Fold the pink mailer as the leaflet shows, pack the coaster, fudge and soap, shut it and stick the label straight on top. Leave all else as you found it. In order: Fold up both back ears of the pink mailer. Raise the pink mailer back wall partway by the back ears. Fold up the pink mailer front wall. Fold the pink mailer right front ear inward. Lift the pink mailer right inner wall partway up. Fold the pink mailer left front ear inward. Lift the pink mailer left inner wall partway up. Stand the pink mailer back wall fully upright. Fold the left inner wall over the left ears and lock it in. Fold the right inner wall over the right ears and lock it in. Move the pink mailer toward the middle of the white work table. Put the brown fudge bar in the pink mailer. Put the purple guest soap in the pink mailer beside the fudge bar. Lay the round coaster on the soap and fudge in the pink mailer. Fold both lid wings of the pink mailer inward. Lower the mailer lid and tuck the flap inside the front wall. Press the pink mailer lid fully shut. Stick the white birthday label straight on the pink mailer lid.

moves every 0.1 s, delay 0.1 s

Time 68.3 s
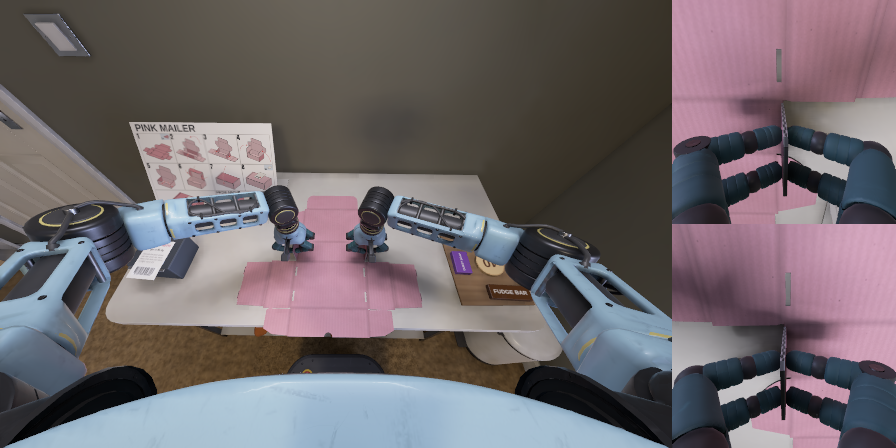C555 R524654336500600507400500501001t519491607i519509607m481509607r481491607e588586293 L470654336500600507400500501001t519509609i519491609m481491608r481509609e409574294 E500555

Rt500497500i500503500m500503500r500497500 Lt500503500i500497500m500497500r500503500
R501500499
Rt500497500i500503500m500503500r500497500 L499499499t500503500r500503500
R501499499 Li500498500m500498500
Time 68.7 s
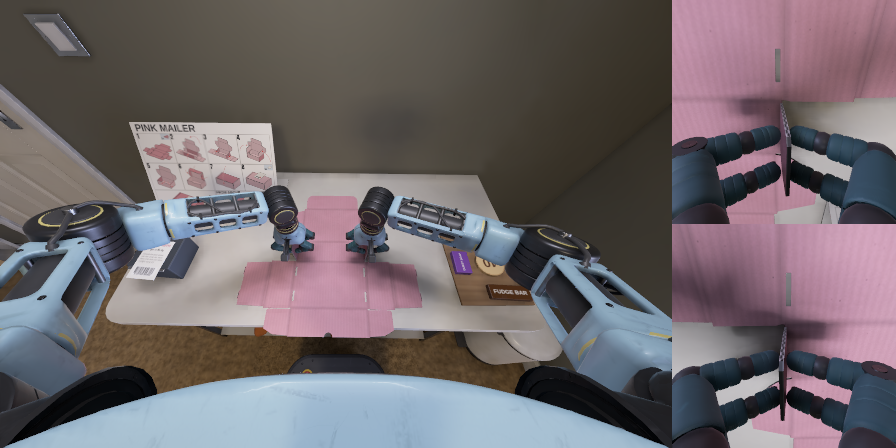C555 R524654336500600507400500501005t519489607i519510607m481510607r481490607e588586292 L470654336500600507400500501006t519511609i519489609m481489608r481511609e408574294 E500555

Rt500499501i500501501m500501501r500498501
Rt500499501i500501502m500501502 Lr500501500
Ri500501502m500501502 Li500499500
Rt500499501r500499501
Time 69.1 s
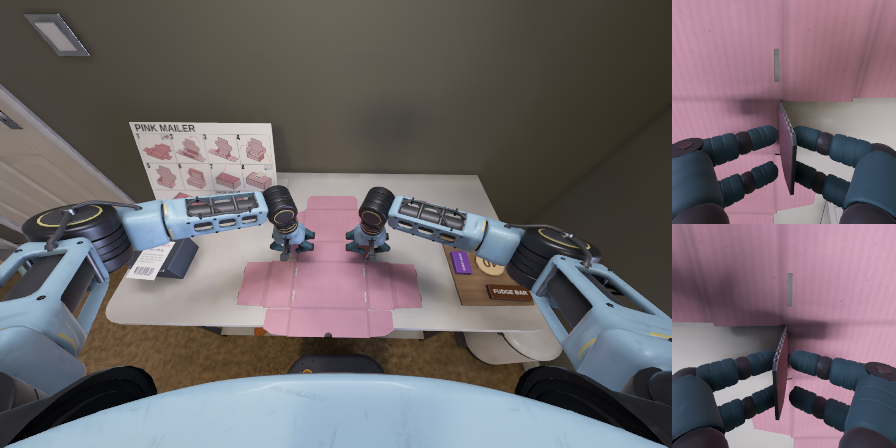C555 R524654336500600507400500501009t519487608i519512607m481512608r481488608e588586292 L470654336500600507400500501009t519513609i519487609m481487608r481513609e408574294 E500555

Ri500501501
hold
hold
R500499499 L501499499
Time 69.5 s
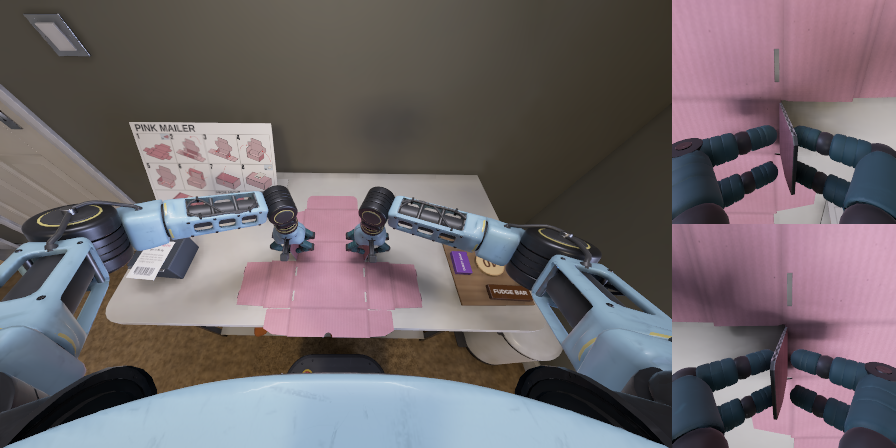C555 R524654336500600507400500501010t519487609i519513609m481513609r481487609e588586292 L470654336500600507400500501010t519513609i519487609m481487608r481513609e408574294 E500555

hold
hold
hold
Rt500497500i500503500m500503500r500497500 Lt500503500i500497500m500497500r500503500
L499499499
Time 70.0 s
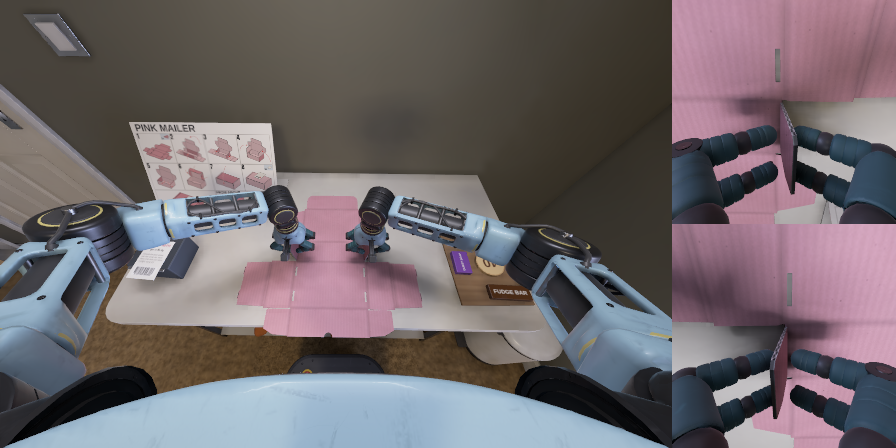C555 R524654336500600507400500501011t519487609i519513609m481513609r481487609e588586292 L470654336500600507400500501010t519513609i519487609m481487608r481513609e408574294 E500555

R501499499
Ri500501500 Li500499500
hold
hold
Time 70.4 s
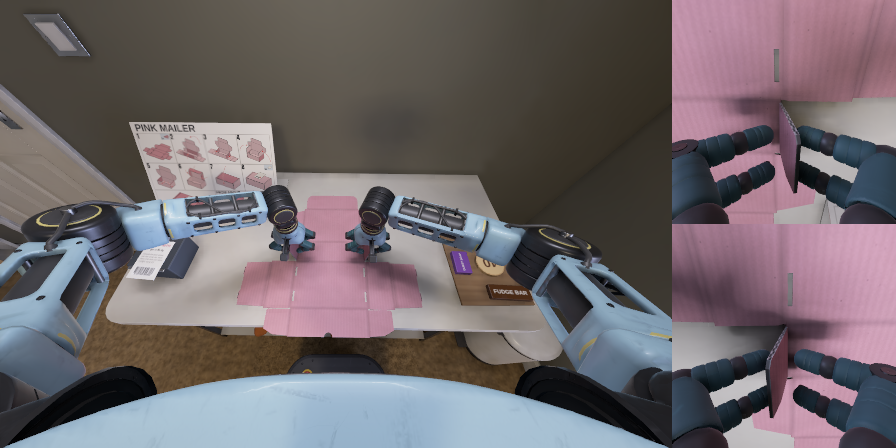C555 R524654336500600507400500501016t519484609i519516609m481516609r481484609e588586292 L469654336500600507400500501016t519516609i519484609m481484609r481516609e408574294 E500555

R501500499491500500500 L499499499492500500500
R501499499482500500500 L499499499482500501500
R502499499473500500500 L498499499473500501500
R501499499469499501500 L499499498468500501500
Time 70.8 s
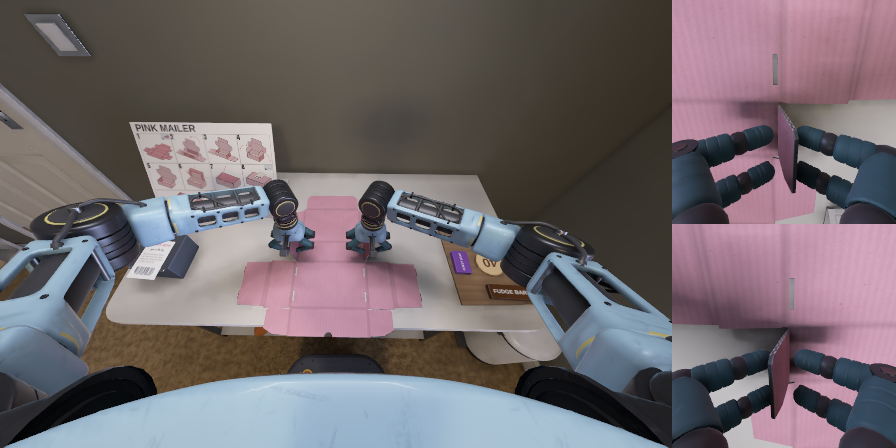C555 R524654336500600494400500501016t519484609i519516609m481516609r481484609e586586294 L469654336500600494400500501016t519516609i519484609m481484609r481516609e410574295 E500555

R501499498467499501500 L499499498467500500500
R500499497469500501500i500499500 L500499497469500500500
R499498497477500500500t500502499i500497498m500497498r500503498 L501499496477500500500t500498499i500503498m500503499r500497498
R499499497487500500500t500504500i500496500m500496500r500504500 L503499497487500500500t500496500i500504500m500504500r500496500
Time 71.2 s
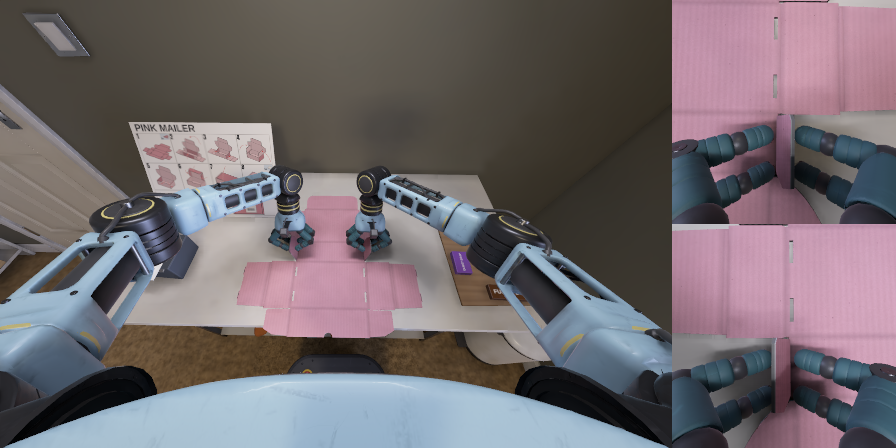C555 R525654334500590457400500501016t519484609i519516609m481516609r481484609e573585298 L469653334500590457400500501016t519516609i519484609m481484609r481516609e424577299 E500555

R498499498495500500500t500502499i500497499m500497499r500503499 L505499498t500499500i500503499m500502499r500497499
R497499498t500504501i500496501m500497501r500503501 L505499498t500497501i500503501m500503501r500497501
Rt500505501i500496501m500496501r500504501 L504499498t500496501i500504501m500504501r500496501
Ri500496501m500496501r500504501 Li500504501r500496501
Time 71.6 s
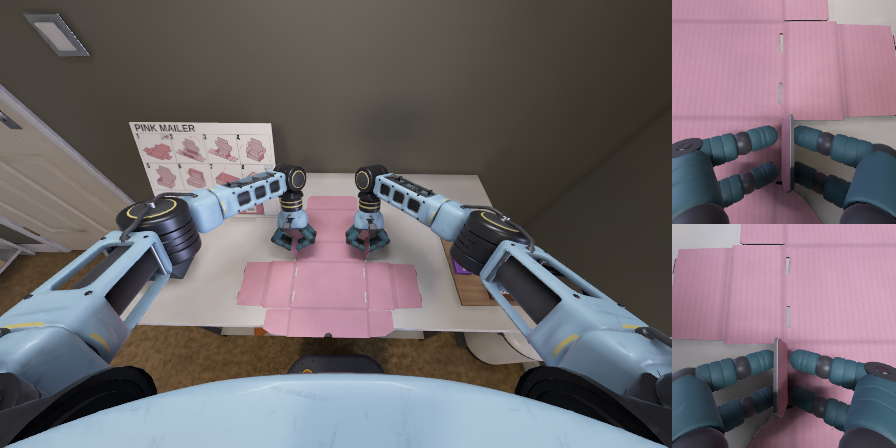C555 R524653334499587450400500501008t519487609i519512609m481512608r481487608e565584300 L470653334500587450400500501009t519513609i519488609m481487608r481513609e431578301 E500555

Rt500505500i500495500m500495500r500505500 Lt500495500i500505500m500505500r500495500
Rt500506500i500495500m500495500r500505500 Lt500495500i500505500m500505500r500495500
Rt500501500i500495500m500497500r500505500 Lt500495500i500505500m500505500r500495500
Rt500501498i500498498m500498498r500502499 Lt500499498i500502498m500502498r500498498
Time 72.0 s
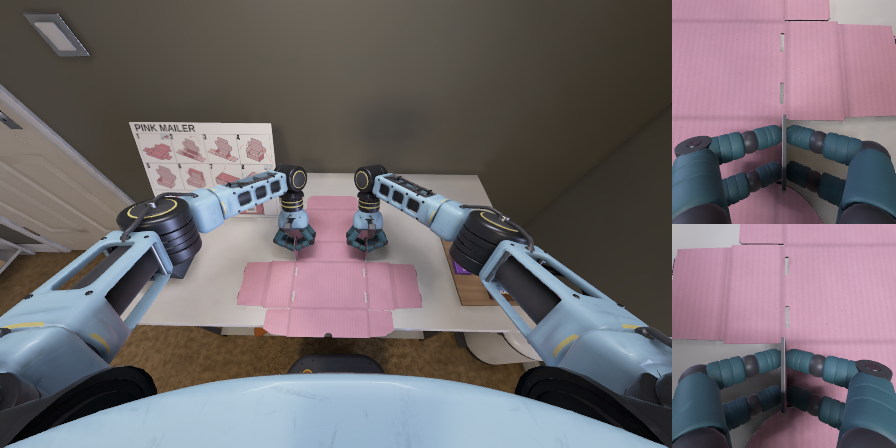C555 R523653334500587450400500501000t519493610i519508610m481508610r481492609e565584300 L471653334500587451400500501000t519508610i519492610m481492609r481508610e431578301 E500555

Rt500503496i500494495m500494495r500504496 L500500499t500497496i500505495m500505495r500495495
Rt500507494i500491492m500491492r500508492 Lt500495494i500509492m500508492r500492492
hold
Li500508494
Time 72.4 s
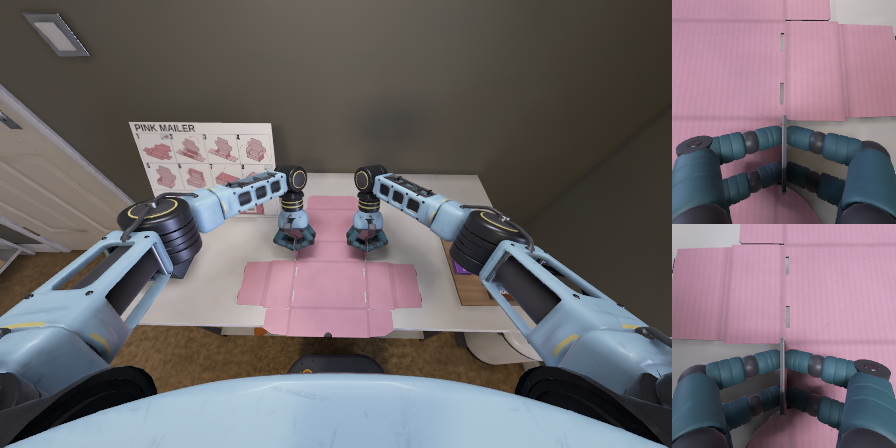C555 R523653334500587450400500501000t519493609i519507609m481507608r481493608e565584299 L471653334500587451400500501000t519507608i519493608m481493608r481507608e431578301 E500555

Rr500507495 Lr500493495
R500499499501500500500t500505496 L500499498501500500500m500507495
R500497497509500499500 L500497496508500500500e482492499
R501495493518500499500 L499495493517500500500e463488495
R501493489525500500500 L499493490525499500500
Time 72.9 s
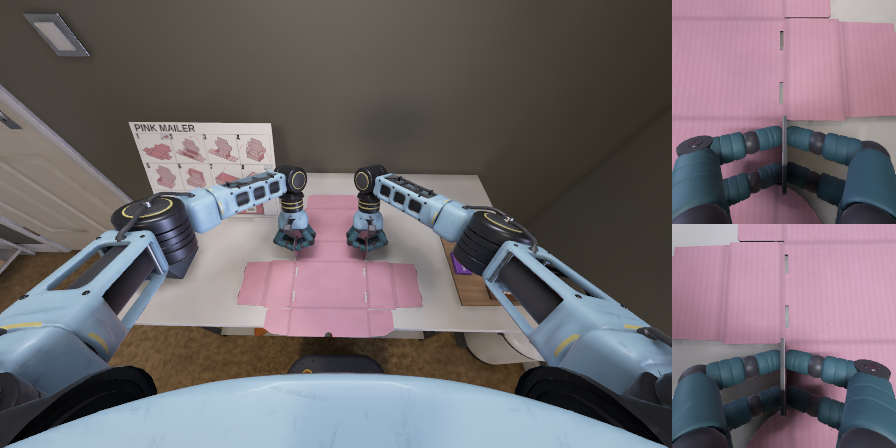C555 R523653333500589455400500500000t519493608i519507608m481507608r481493608e567585299 L471653334499589455400500501000t519507608i519493608m481493608r481507608e430578300 E500555

R501493486528500500500 L499493487529499500500
R500494486530500500500e544497486 L500493486530500499500
R500495486531500500500 L500495486531500499500
R499497486531500500500 L500496486530500499500
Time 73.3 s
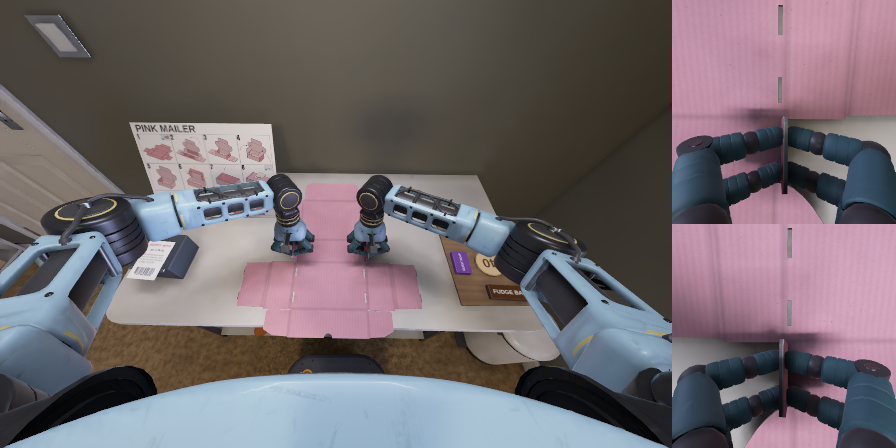C555 R524652331501599488400501500000t519493608i519506608m481507608r481493608e584585295 L470651331499599488400499501000t519507607i519494607m481493608r481507608e413573297 E500555

R500498486530500500500 L500497486531500499500
R499499486530500500500 L501499486531500499500
R500500486531500500500t500505498i500493496r500507494 L501500486531500499500t500496498i500506496m500508493r500493494
R500501486531500500500 L500501486531500499500
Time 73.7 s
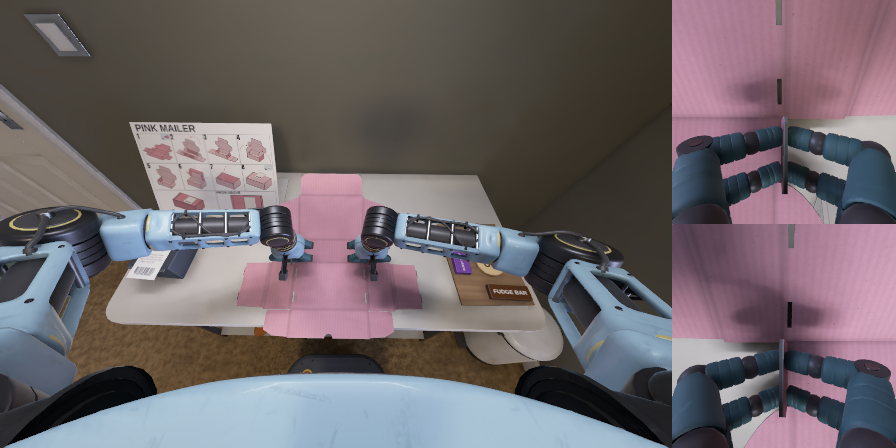C555 R524651327501597524400501501000t519493608i519506608m481507608r481493609e594585290 L470651327499597524400499501000t519507607i519494607m481493608r481507608e403572291 E500555

R500502487531500500500 L500502487531500499500
R499504487531500500500 L500503488531500499500
R499505488531500500500 L501504488531500499500e502522490
R500506488532500500500 L501505488532500499500e506524491
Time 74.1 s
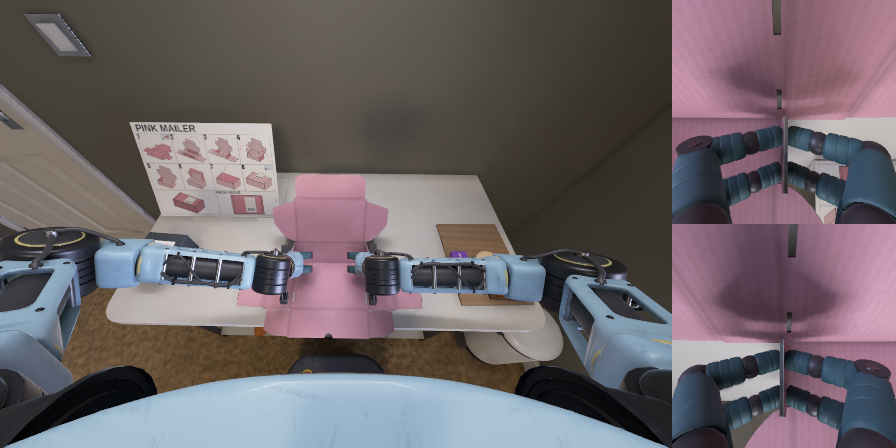C555 R524651324501582557400500501000t519493608i519506608m481507608r481493609e597589285 L470651324500582557400500501000t519507608i519493607m481493608r481507608e399577286 E500555

R500507489531500500500 L501506489532500500500
R500507490530500500500 L501506490530500500500
R500507491526500500500 L500506491526500500500
R500505494518500499500t500505497r500508493 L501504494517500499500
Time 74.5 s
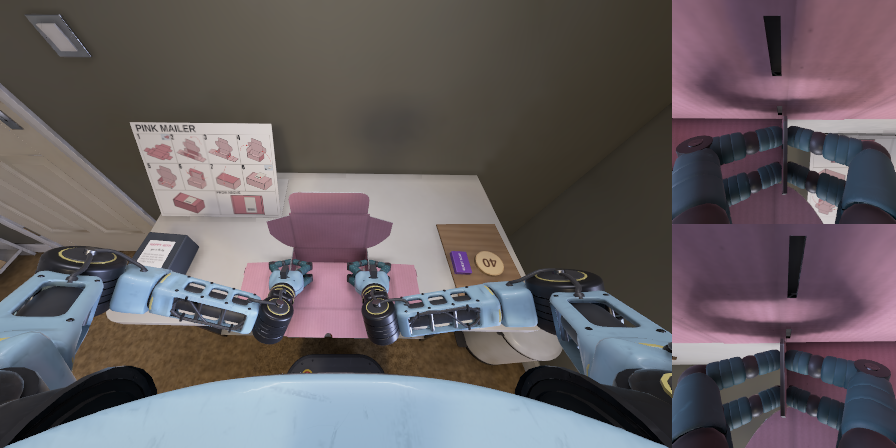C555 R523653321500557582400500501000t519493609i519506608m481507608r481493608e596596280 L470653321500557582400500500000t519507608i519493608m481493608r481507608e402586283 E500555

R500503497508500499500 L500501497508500500500
R501499501495500499500 L500498501495500500500
R501496504485500500500e506488508 L500495504485500501500
R500494506478500500500 L500493506477500500500
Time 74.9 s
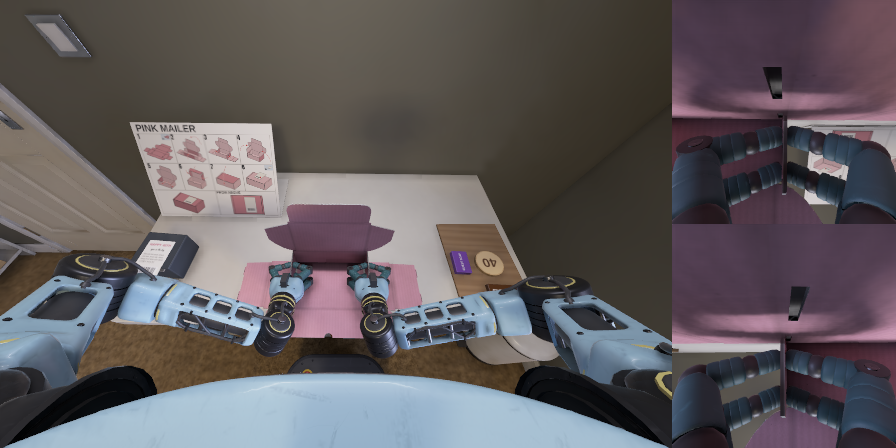C555 R523653320500552586400500501000t519493609i519507608m481507608r481493608e594599278 L470653320500551586400500500000t519507608i519493608m481493608r481507608e404590282 E500555

R500493506475500500500 L500492506474500500500
R500493506473500500500 L499493506473500500500e491473510
R500493505473500500500 L500493505473500500500
R499494506473500501500 L500493506473501500500
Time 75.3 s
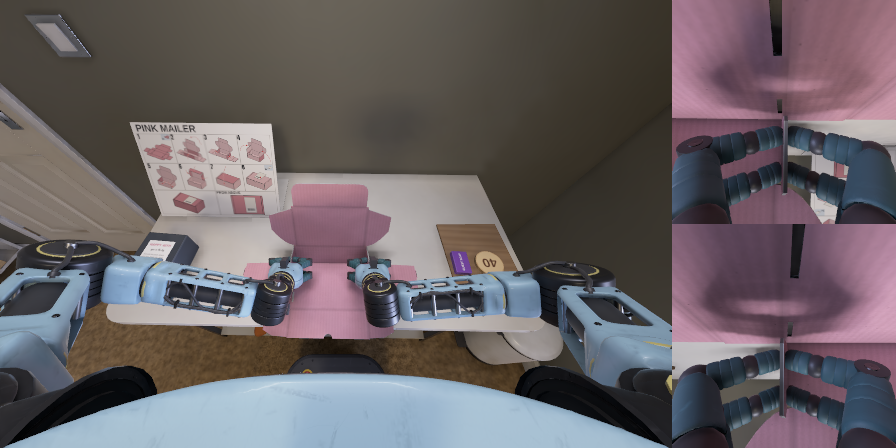C555 R524652322501575566400501500000t519493609i519507608m481507608r481493608e597593281 L470652322500575566400500500000t519507608i519493608m481493608r481507608e400582284 E500555

R500495506473501501500 L500494506472500500500
R500496507472501501500 L500495507472500500500
R500497507472500500500 L500497508472500500500
R499498507474500501500 L500498508474500500500
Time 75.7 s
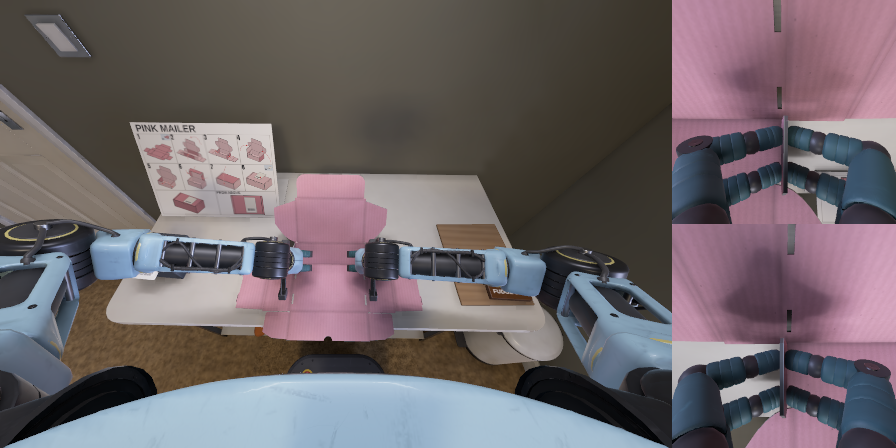C555 R523651324501592538400500501000t519493609i519507608m481507608r481493608e597588285 L470651324500592538400500501000t519507608i519493608m481493608r481507608e400574287 E500555

R499498506478500501500t500504498i500495496m500494495r500506495 L500498507477500500500t500497498i500505497m500506495r500494495
R500499504485501501500t500501499i500498498m500498498r500502498 L501498505485500500500t500499499i500502499m500502498r500498498
Rt500499500i500501500m500501500r500499500 L500499502492500500500t500501500i500499500m500499500r500501500
R501499500497500500500t500497500i500503500m500503500r500497500 Lt500503500i500497500m500497500r500503500
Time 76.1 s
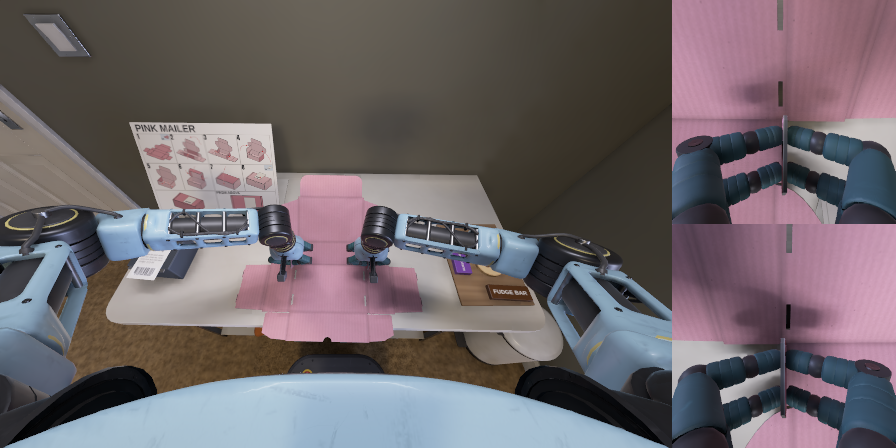C555 R523651325500599515400500501000t519492609i519507609m481508608r481493608e594586289 L470651326500599515400500501000t519508608i519493608m481492608r481507608e402571290 E500555

R501499499t500499500i500501500m500501500r500499500 L499499499t500501500i500499500m500499500r500501500
Rt500498500i500502500m500502500r500498500 L499499499t500502500i500498500m500498500r500502500
R501500499t500495500i500506500m500505500r500495500 Lt500505500i500494500m500495500r500506500
R502500499499500500500t500492500i500508500m500508500r500492500 L499500499499500500500t500507500i500492500m500492500r500508500
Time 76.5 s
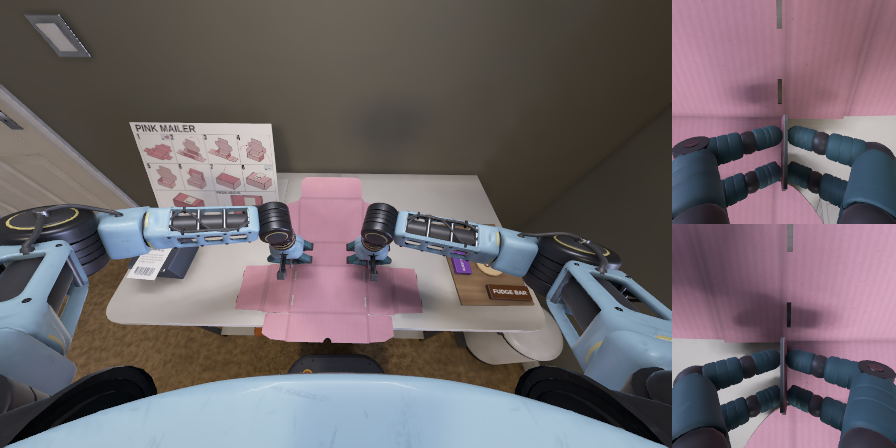C555 R523651325500599513400500501003t519490609i519509609m481510609r481491609e594586289 L470651326500599513400500501003t519510608i519491608m481490608r481509608e403571291 E500555

R502499499t500495500i500506500m500505500r500494500 L499499499i500494500m500494500r500506500
R501493498t500494500i500507500m500507500r500493500 L499493497t500506501i500493501m500493501r500507501
R500487496t500495500i500506500m500506500r500494500 L499487496t500506501i500494501m500494501r500506501
R500481493t500494500i500506500m500506500r500494500 L500481493t500506500i500494500m500494500r500506500
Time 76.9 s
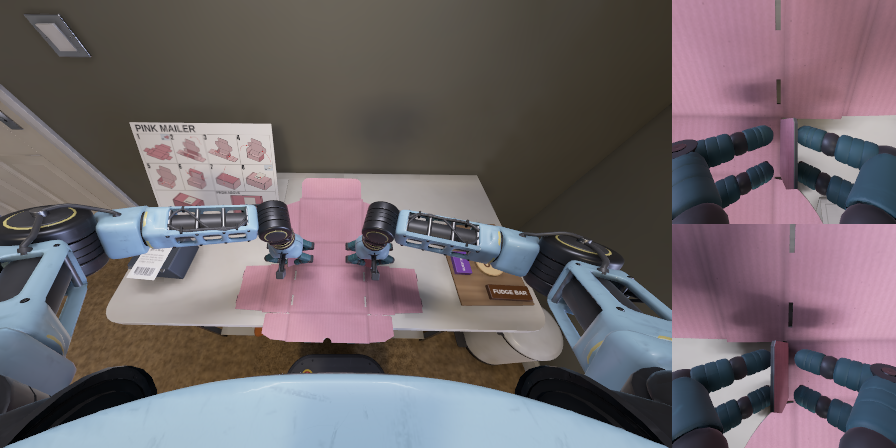C555 R524650325500599512400500501019t519482609i519517609m481517609r481483609e594585289 L469649325500599512400500501019t519518609i519483609m481482609r481517609e402571291 E500555

R500479491t500495500i500505500m500505500r500494500 L500479492t500505500i500494500m500495500r500506500
R500477490499500500500t500496500i500504500m500504500e504490504 L500477490499500500500m500496500
R499476489498500500500t500496501i500504501m500504501r500496501 L501476489498500500500t500503501i500496501m500496501r500504501e497488501
R497469482495500500500r500497501 L503470482495500500500
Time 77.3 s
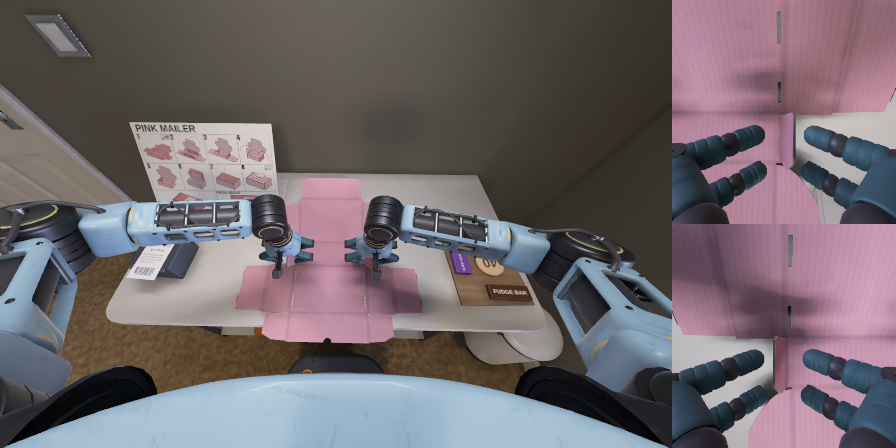C555 R524642322500599512400500501031t519476609i519523609m481523609r481477609e595583290 L469642323500599512400500501031t519523609i519477609m481477609r481523609e400568290 E500555

R495464476492500500500i500503502m500503502r500497502 L505464476492500500500t500503502i500497502m500497502r500503502
R494463473491500500500t500499501i500502501 L505463473491500501500t500502501i500498501r500502501
R494468476492500500500 L505468476492500501500
R496480484 L503480484494500501500
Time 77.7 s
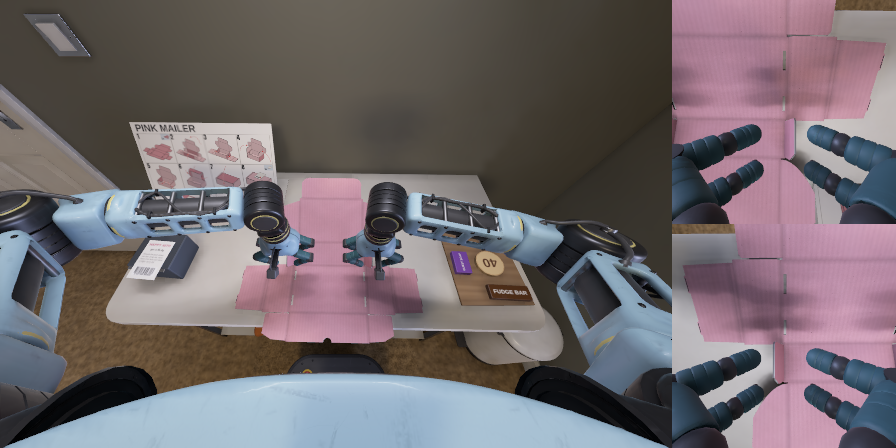C555 R522630315500600504400500501036t519474610i519526611m481526611r481474611e596580292 L471630315500600504400500501036t519526611i519474611m481474611r481526611e399563290 E500555

R498490492497500500500
hold
L500499499
hold
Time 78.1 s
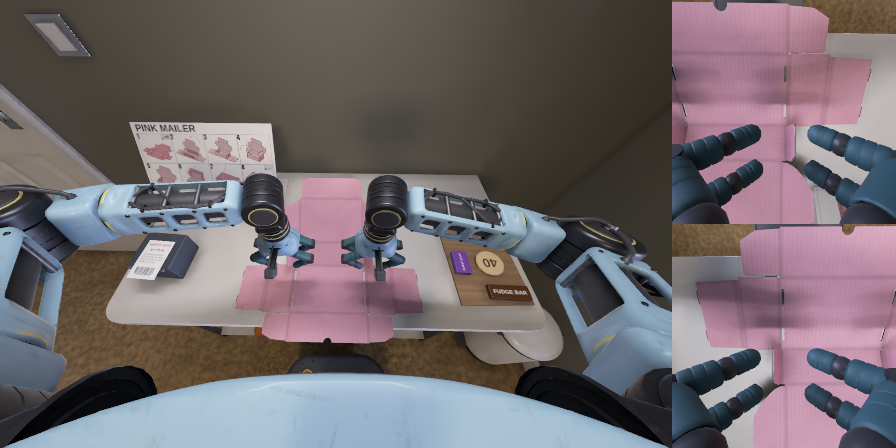C555 R521627312500600500400500501036t519474611i519526611m481526611r481474611e595579292 L471627312500600500400500501036t519526611i519474611m481474611r481526611e399562291 E500555

R500500499 B499500500
B491502499
B476506498
B462510496
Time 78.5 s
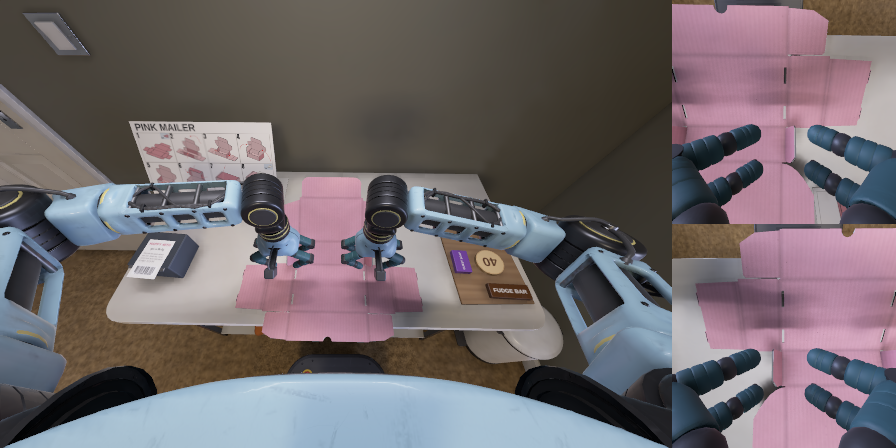C555 R521627311500600500400500501036t519474611i519526611m481526611r481474611e595578292 L471627311500600499400500501036t519526611i519474611m481474611r481526611e399562290 E500555

B453513495
B453513495
R500500500 B460511496
B475506498
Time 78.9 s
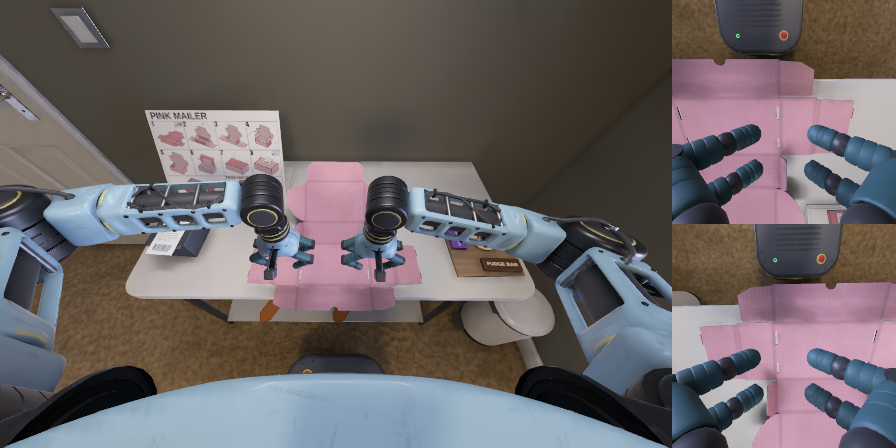C555 R522626312500600501400500501036t519474611i519526611m481526611r481474611e596579297 L472626313500600501400500501036t519526611i519474611m481474611r481526611e400562294 E500555

R502502505499500500500
hold
hold
hold
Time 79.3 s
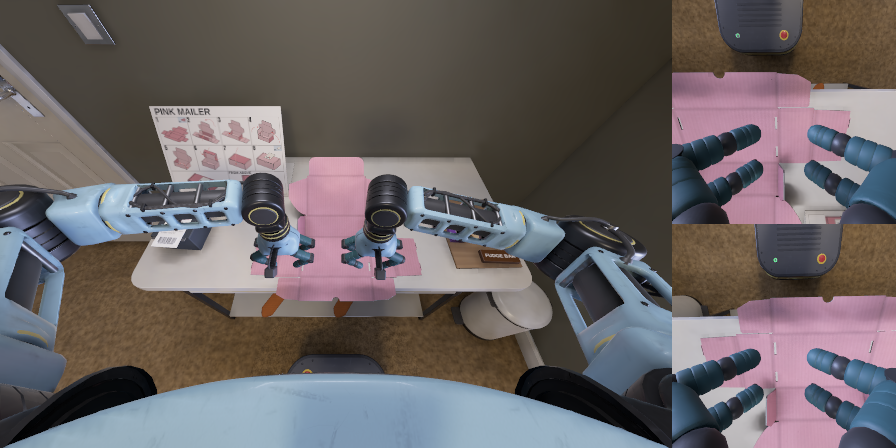C555 R522627312500600500400500501036t519474611i519526611m481526611r481474611e595579292 L471627313500600500400500501036t519526611i519474611m481474611r481526611e399562290 E500555

hold
hold
hold
hold
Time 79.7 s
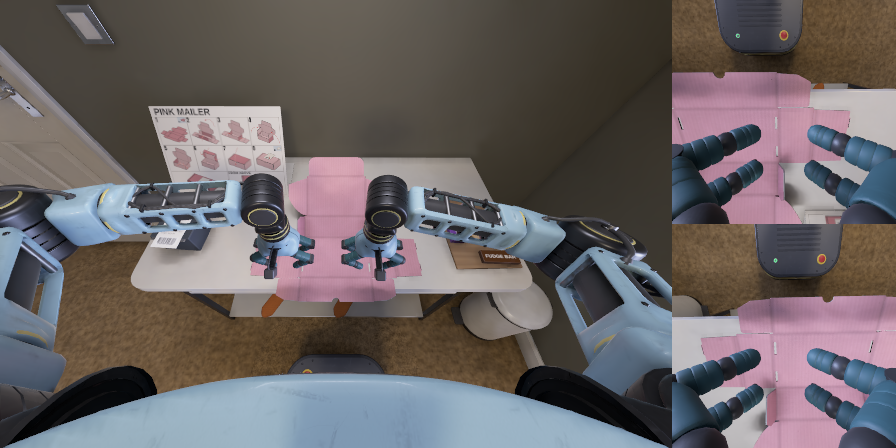C555 R522627312500600500400500501036t519474611i519526611m481526611r481474611e595579293 L471627312500600500400500501036t519526611i519474611m481474611r481526611e399562291 E500555

hold
hold
hold
R497503506t500499501i500502501m500501501r500499501 L503504496502510502500
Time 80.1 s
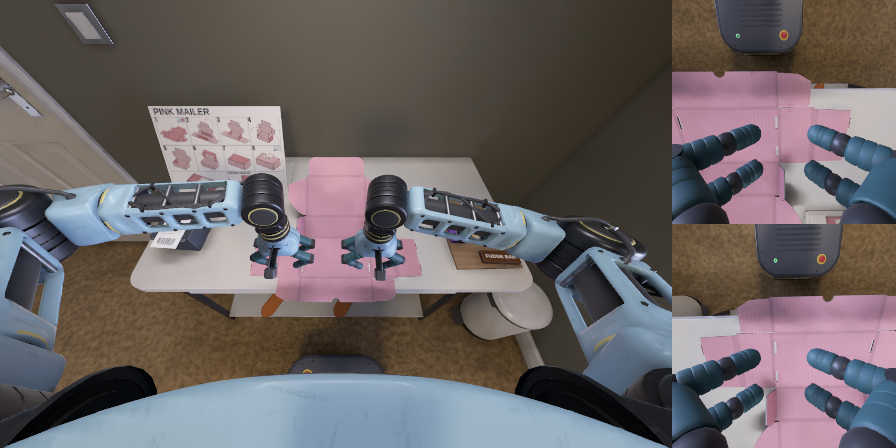C555 R522627312500600500400500501036t519474611i519526611m481526611r481474611e595579292 L471627312500600500400500501036t519526611i519474611m481474611r481526611e399562291 E500555

R494506514t500496503i500504503m500504503r500496503 L507509493505521505500
R491509521 L512514489508533508500
R490509522t500494504i500506505m500506505r500494505 L514517486510540509500t500501501i500499501r500501501
R490509522t500495504i500506504m500505504r500495504 L515519484511545510500
